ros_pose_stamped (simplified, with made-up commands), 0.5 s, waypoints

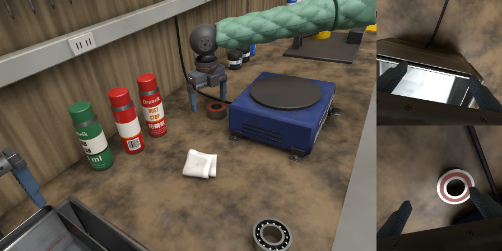R 938 -323 65, 0 0 -100, -42 -91 0, 105. L 863 301 235, 0 0 -100, 0 -100 0, 110. Camera 532 288 499, 52 -63 -58, -81 -57 -11
right_pose: {position: {x: 0.9383, y: -0.3227, z: 0.0647}, orientation: {x: -0.976, y: 0.216, z: -0.002, w: 0.001}}
right_gripper: {position: 0.1047}
left_pose: {position: {x: 0.8629, y: 0.3010, z: 0.2349}, orientation: {x: -1.000, y: -0.001, z: 0.001, w: 0.000}}
left_gripper: {position: 0.1100}

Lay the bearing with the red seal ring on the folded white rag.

right_pose: {position: {x: 0.9316, y: -0.3448, z: 0.0267}, orientation: {x: -0.966, y: 0.259, z: -0.001, w: 0.001}}
right_gripper: {position: 0.0917}
left_pose: {position: {x: 0.8618, y: 0.3024, z: 0.2349}, orientation: {x: -1.000, y: 0.000, z: 0.000, w: 0.001}}
